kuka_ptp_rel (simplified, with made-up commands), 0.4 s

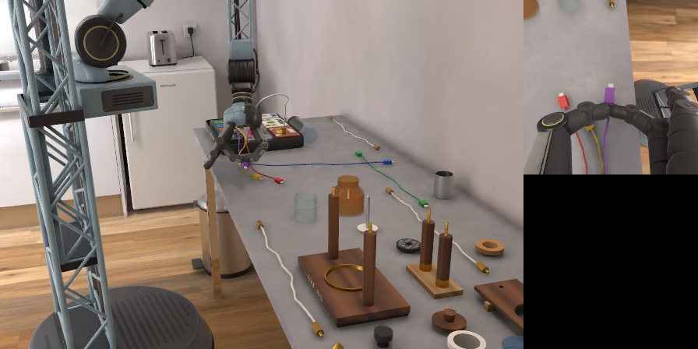R joints 8 42 -1 139 -74 29 -97, 393 -189 71, -22 -44 -87, -95 32 8, 0, tips 0 -13 158, 30 99 175, 0 6 160, -30 105 172. Torso joints 569. Base. Camera -250 -1659 599, 41 85 -33, 90 -44 -3

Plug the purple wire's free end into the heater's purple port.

PTP_REL {A1 8.47, A2 -9.02, A3 9.07, A4 -2.98, A5 26.20, A6 7.31, A7 -8.71}
